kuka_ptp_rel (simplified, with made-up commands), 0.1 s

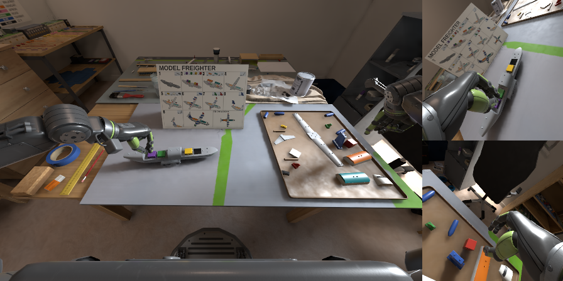R joints 82 68 -78 63 49 -82 74, 499 -659 130, -1 -2 -100, 20 -98 2, 38, tips 15 20 124, 24 72 125, 6 73 125, -10 40 66, -21 39 59. L joints 95 77 -94 132 76 -56 28, 395 221 142, 0 -1 -100, -84 54 -1, 0, tips 15 -41 124, 24 -49 125, 6 -50 125, -10 -41 61, -21 -40 55. Torso joints 278. Base. Head 0 49. Camera 99 -1 535, 65 0 -76, 0 -100 0

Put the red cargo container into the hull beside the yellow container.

R: PTP_REL {A1 -1.14, A2 -0.36, A3 -0.04, A4 0.06, A5 0.24, A6 1.81, A7 -0.41}
R: GRIP(38.2)
